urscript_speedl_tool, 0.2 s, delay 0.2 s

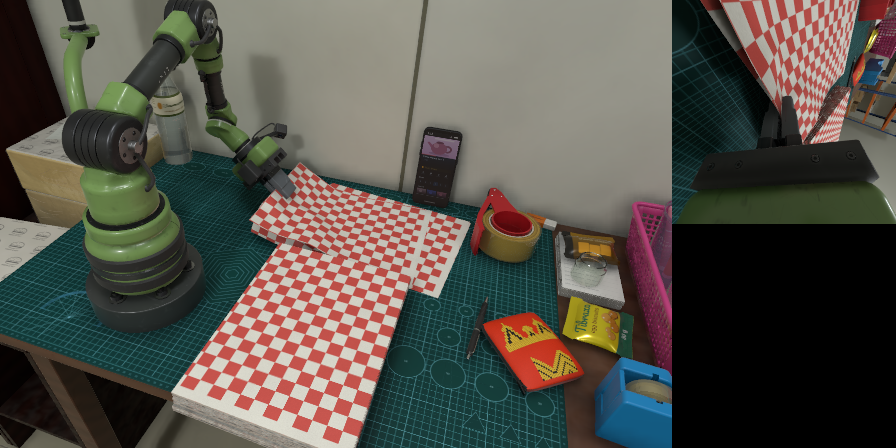R -86 509 775, 69 67 -26, 63 -74 -24, 2. Camera 564, 2 61 80, 100 -3 0

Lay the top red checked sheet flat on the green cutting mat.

speedl(in_tool([0.024, -0.043, 0.014, -0.06, -0.06, 0.04]), a=5)
rq_move(254)
